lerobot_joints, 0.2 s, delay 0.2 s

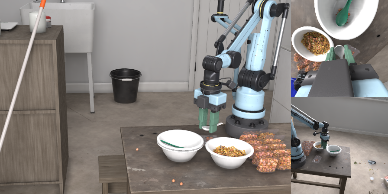R joints -39 -9 126 -1 92 3, 201 160 96, -2 -3 -100, 58 -81 1, 32. Camera 564 1317 597, -12 -94 -32, -99 12 3
{"j1.pos": -38.9, "j2.pos": -8.9, "j3.pos": 126.1, "j4.pos": -0.5, "j5.pos": 91.8, "j6.pos": 3.1, "grip.pos": 34}

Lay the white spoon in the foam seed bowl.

{"j1.pos": -53.3, "j2.pos": 2.9, "j3.pos": 127.7, "j4.pos": 0.9, "j5.pos": 92.6, "j6.pos": 18.1, "grip.pos": 26}
